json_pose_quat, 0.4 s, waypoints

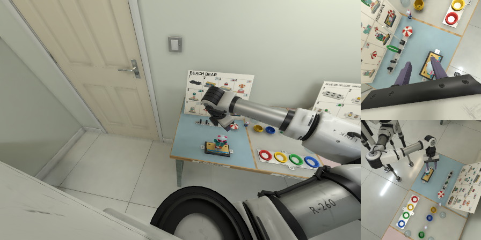R 677 -51 980, 35 -35 -87, -70 -71 0, 49. Base. Head 19 47. Camera 245 25 1424, 65 22 -73, 32 -95 0
{"arm": {"position": [0.677, -0.051, 0.980], "rotation": [0.098, 0.894, -0.368, 0.236], "gripper": 0.049}, "base": [0.000, 0.000, 0.000], "head": [0.329, 0.819]}

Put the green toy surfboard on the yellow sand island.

{"arm": {"position": [0.758, -0.023, 0.971], "rotation": [0.112, 0.829, -0.519, 0.177], "gripper": 0.037}}
